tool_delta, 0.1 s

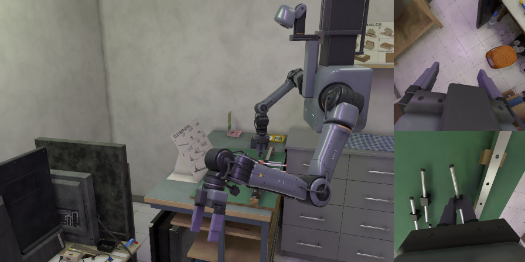R 390 705 1891, 0 100 0, 100 0 1, 19. L 9 527 779, -24 88 -41, -46 26 85, 94. Base. Camera 769, -1 28 96, 100 2 0

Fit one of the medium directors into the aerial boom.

R475506481500505467481 L500500500 B500500500
